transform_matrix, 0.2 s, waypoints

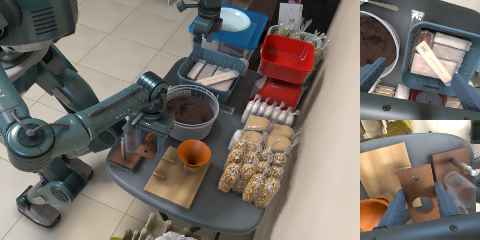R 442 -87 110, 1 0 -100, -100 -1 -1, 47. L 443 281 208, 0 0 -100, 0 100 0, 110. Base. Camera 718 -680 897, -22 66 -72, 91 40 9
right matrix: 0.006 -1.000 0.014 0.442 -1.000 -0.006 -0.003 -0.087 0.003 -0.014 -1.000 0.110; gripper: 0.047
left matrix: -1.000 0.000 0.000 0.443 0.000 1.000 -0.001 0.281 0.000 -0.001 -1.000 0.208; gripper: 0.110
base: 0.000 0.000 0.000

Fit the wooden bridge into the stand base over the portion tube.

right matrix: 0.006 -1.000 0.006 0.410 -1.000 -0.006 -0.003 -0.080 0.003 -0.006 -1.000 0.138; gripper: 0.041
